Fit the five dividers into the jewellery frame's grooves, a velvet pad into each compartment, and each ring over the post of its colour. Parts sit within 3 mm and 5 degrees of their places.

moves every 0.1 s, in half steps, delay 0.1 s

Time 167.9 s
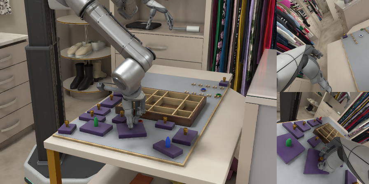C520 R500628516500600500522500597020t516533635i525569636m506569636r489543571e449515525 L530580706500600500400500499103t509510633i525388635m506387635r489387631e484567784

Rt501506500i499492498
Rt501508499i499492497
Rt502512497
Rt502513497
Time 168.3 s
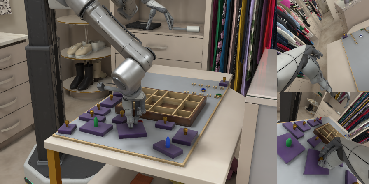C520 R500628516500600500522500597011t516539635i525563635m506569636r489543571e449515525 L530580706500600500400500499103t509510633i525388635m506387635r489387631e484567784

hold
Rt502512497
Rt502508498i498491497
hold
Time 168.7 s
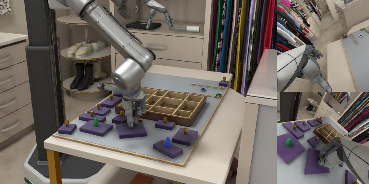C520 R500628516500600500522500597009t517542635i526565635m506569636r489543571e449515525 L530580706500600500400500499103t509510633i525388635m506387635r489387631e484567784

hold
R501474504
R504450509500498500500
R519434531499488498500
R537434555499476498500e512454499
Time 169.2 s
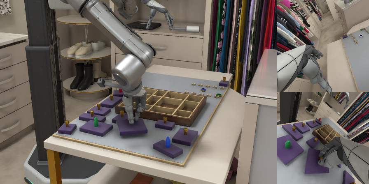C520 R500624517500600500522500598010t517541636i526564635m506569636r489543571e448511525 L530580706500600500400500499103t509510633i525388635m506387635r489387631e484567784

R556446578497460500500e535476505
R569462593496448501500e551500510
R576480603494438499500
R577490605494434499500
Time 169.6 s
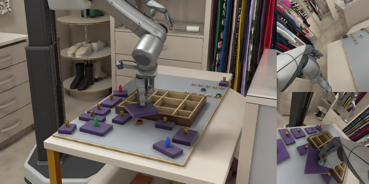C520 R511613532501600498495503600010t517541636i526564635m506569636r489543571e453505525 L530580706500600500400500498103t509510633i525388635m506387635r489387631e485567784

R575498606493434500500
R574500604493438500500
R567504595493448500500e587544544
R556510578496462501500e577536543
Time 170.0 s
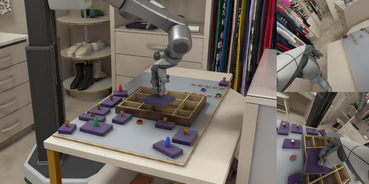C520 R527612553503600494451507587010t517541636i526564635m506569636r489543571e469514531 L530580706500600500400500499103t509510633i525388635m506387635r489387631e485567784

R534514552496478501500
R517516527497488500500
R505510511
R500506507
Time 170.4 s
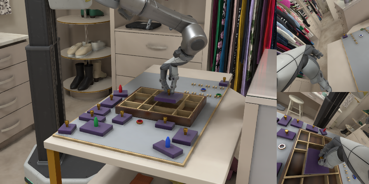C520 R536616564504600491434509575010t517541636i526564635m506569636r489543571e480519537 L530580706500600500400500499103t509510633i525388635m506387635r489387631e484567784

hold
hold
hold
hold
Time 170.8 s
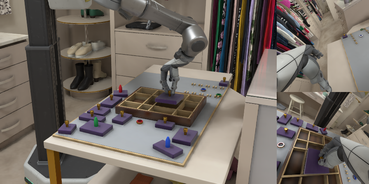C520 R536617565504600492434509575010t517541636i526564635m506569636r489543571e481520538 L530580706500600500400500499103t509510633i525388635m506387635r489387631e484567784

hold
R498500501
R498504501500498497500
R497508500499496496500
R497508500
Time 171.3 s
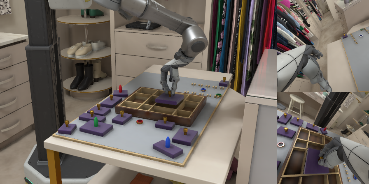C520 R536617565505600492434509574010t517541636i526564635m506569636r489543571e481521538 L530580706500600500400500499103t509510633i525388635m506387635r489387631e484567784

R497506502
R496504508
R495500511
R496500508503500500500
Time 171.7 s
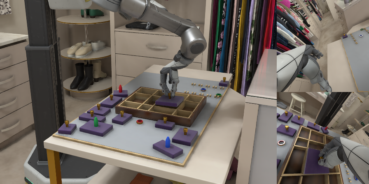C520 R536619565506599492433510573010t517541636i526564635m506569636r489543571e481522538 L530580706500600500400500499103t509510633i525388635m506387635r489387631e484567784

R498504501507500503500
R499508498510500503500
R499508496508500504500
R500508497507500503500
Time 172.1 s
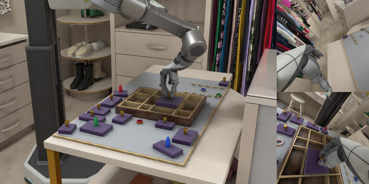C520 R536621566505600496433506574010t517541636i526564635m506569636r489543571e481523539 L530580706500600500400500499103t509510633i525388635m506387635r489387631e484567784

R500508497506500501500
R499508498
R498508501
R498508501
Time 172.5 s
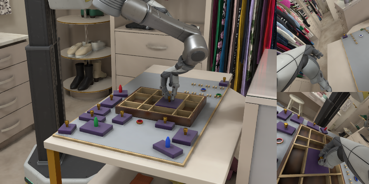C520 R536623565503600500433502574010t517541636i526564635m506569636r489543571e482526540 L530580706500600500400500499103t509510633i525388635m506387635r489387631e484567784

R498510501
R497510502
R497510502
hold
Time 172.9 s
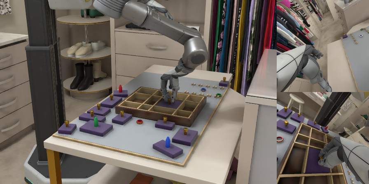C520 R536626565503600500433502574010t517541636i526564635m506569636r489543571e482528541 L530580706500600500400500499103t509510633i525388635m506387635r489387631e484567784

R498500501
hold
hold
R498498501501500502500t500501499i499494498
Rt500501500i500498500
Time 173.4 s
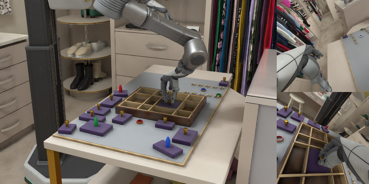C520 R536627565503600500433502574010t517541636i526564635m506569636r489543571e483528541 L530580706500600500400500499103t509510633i525388635m506387635r489387631e484567784

Rt500501500i500501500
Rt500501500m500501500
Rt500499500i500501500m500502500
Ri500501500
Rt499496499i500504500m500504500
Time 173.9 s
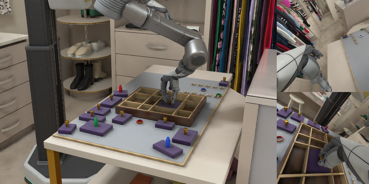C520 R536627565502600500433501574013t516539636i526566635m507571636r489543571e483529542 L530580706500600500400500499103t509510633i525388635m506387635r489387631e484567784

Rt499493499i500508500m500507500
Rt499491499m500506500
Rt499494499i499504500m500502500
Ri499500500m500499500
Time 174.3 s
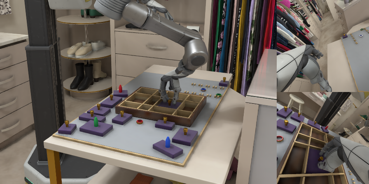C520 R536627565502600500433501574027t515532635i526573635m507577636r489543571e483529542 L530580706500600500400500499103t509510633i525388635m506387635r489387631e484567784

Ri500498500m500497500
Ri500497500m500497500
Rm500497500
R497498502i500499500m500497500
R496498505
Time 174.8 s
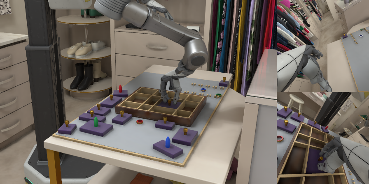C520 R536627565502600500433501574026t515530634i526571635m507574636r489543571e483529542 L530580706500600500400500499103t509510633i525388635m506387635r489387631e484567784

R496494505m500498500
R495474503
R498456497499504498500
R501450477499516498500
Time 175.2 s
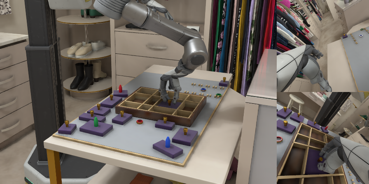C520 R536625565502600500433501574024t515530634i526570635m506571636r489543571e482527541 L530580706500600500400500499103t509510633i525388635m506387635r489387631e484567784

R503456456500530500500e486470483
R507470434503550500500e480476482
R509482423503564500500
R508492421502572499500
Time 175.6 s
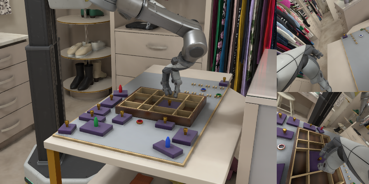C520 R537616557503600500450502586024t515530634i526570635m506571635r489543571e478521537 L530580706500600500400500499103t509510633i525388635m506387635r489387631e484567784

R508494425500576500500
R508496428500576500500
R507496431502576499500e470490485
R507498434502576499500e472490485
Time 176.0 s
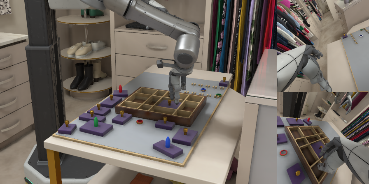C520 R539616541502600499501501600024t515530634i526570635m506571635r489543571e470519532 L530580706500600500400500499103t509510633i525388635m506387635r489387631e484567784

R507500431500576500500e472488488
R507500431500574500500e473488490
R508500428500574500500
R507502427502574499500
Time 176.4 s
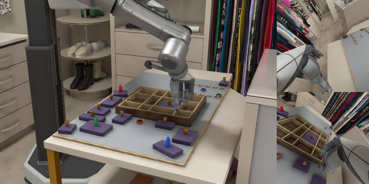C520 R541616526501600499553500585024t515530634i526570635m506571635r489543571e464516530 L530580706500600500400500499103t509510633i525388635m506387635r489387631e484566784

R508502425502570499500
R508506428499560498500
R507510441500548500500
R503514463500528500500
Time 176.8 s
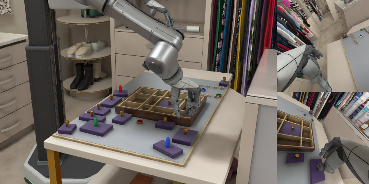C520 R543617510500600501587500549024t515530634i526570635m506571635r489543571e461515528 L530580706500600500400500499103t509510633i525388635m506387635r489387631e484567784

R501516484497512500500
R499512496497504500500
R497506500
hold
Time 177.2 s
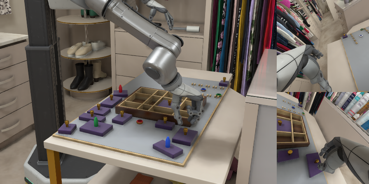C520 R544620504500600500593500537024t515530634i526570635m506571635r489543571e462518529 L530580706500600500400500499103t509510633i525388635m506387635r489387631e484567784

hold
hold
R500496503500502500500
hold
hold
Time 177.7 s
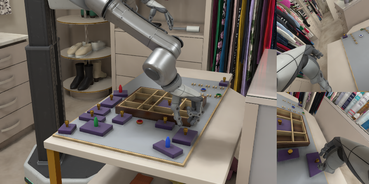C520 R544620504500600500593500536024t515530634i526570635m506571635r489543571e462518529 L530580706500600500400500499103t509510633i525388635m506387635r489387631e484567784

R497500502m500499500
R497514502t500502500e515516507
R498526501t501507498i499497499m500496498r500500498e516526513
R501530502t500501500i499500500m500499500r500500499e518532514
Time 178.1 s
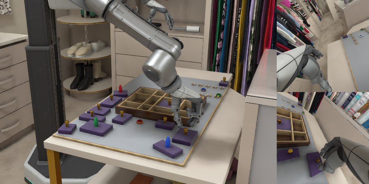C520 R544623504500600501593500536023t515531634i526570635m506570635r489543571e463519530 L530580706500600500400500499103t509510633i525388635m506387635r489387631e484567784

R500526503i500500501r500500501e512530514
R497514502i501501501m500502501r500500501e510520507
hold
R498496501
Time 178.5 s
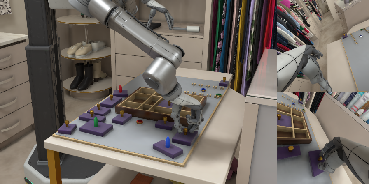C520 R544628504500600501593500536022t515532634i526570636m506569635r489543571e465524531 L530580706500600500400500499103t509510633i525388635m506387635r489387631e484567784

hold
Rt501507500i499496500
Rt501505501i499492498
Rt501506501i499492498
Rt501507500i499492498
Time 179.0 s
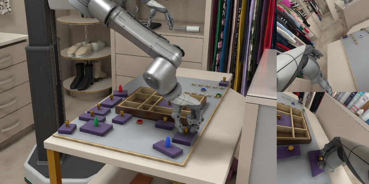C520 R544628504500600500593500536016t516536634i525566635m506570635r489543571e465524531 L530580706500600500400500499103t509510633i525388635m506387635r489387631e484567784

Ri499492497
Rt502511498
Rt503514496
Rt503515496
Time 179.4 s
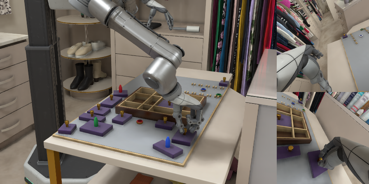C520 R544627504500600500593500536012t516538636i525562634m506570635r489543571e465524531 L530580706500600500400500499103t509510633i525388635m506387635r489387631e484567784

Ri499492497
hold
Rt502511497
hold
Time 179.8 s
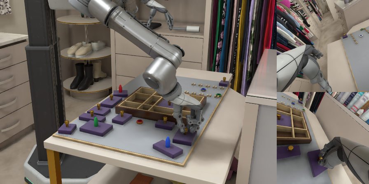C520 R544627504500600500593500536010t517541635i526564634m506570635r489543571e465524531 L530580706500600500400500499103t509510633i525388635m506387635r489387631e484567784

hold
hold
Re487522502
Re474534501
